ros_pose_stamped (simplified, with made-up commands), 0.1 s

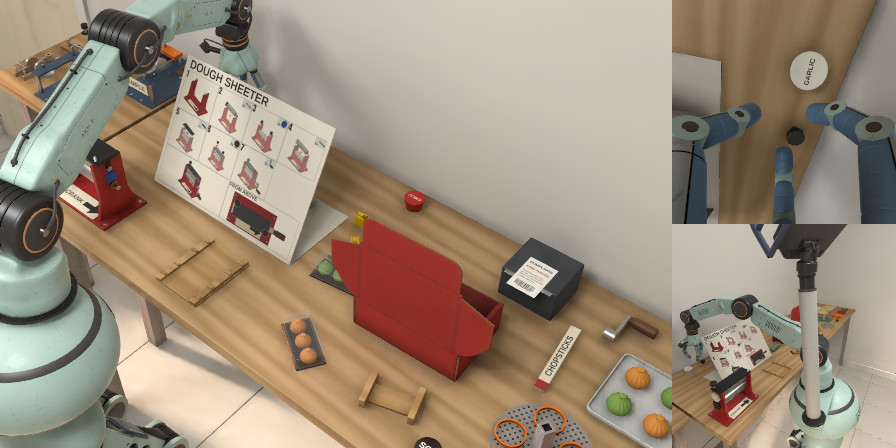R 667 79 952, 7 1 -100, 91 -40 6, 46, tips 0 -31 147, 27 15 146, -27 15 147. Base. Camera -561 -1027 2076, 60 41 -69, 56 -83 0
pose: {position: {x: 0.6668, y: 0.0789, z: 0.9518}, orientation: {x: 0.837, y: 0.547, z: 0.035, w: 0.014}}
gripper: {position: 0.0460}
thumb: {thumb_x: 0.0000, thumb_y: -0.0313, thumb_z: 0.1469}
index: {index_x: 0.0268, index_y: 0.0151, index_z: 0.1464}
middle: {middle_x: -0.0268, middle_y: 0.0154, middle_z: 0.1466}
base: {forward: 0.0000, left: 0.0000, turn_left: 0.000}

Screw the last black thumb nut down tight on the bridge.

pose: {position: {x: 0.6860, y: 0.0350, z: 0.9368}, orientation: {x: 0.799, y: 0.600, z: 0.041, w: 0.021}}
gripper: {position: 0.0458}
index: {index_x: 0.0266, index_y: 0.0152, index_z: 0.1464}
middle: {middle_x: -0.0270, middle_y: 0.0161, middle_z: 0.1465}
base: {forward: 0.0000, left: -0.0001, turn_left: 0.000}
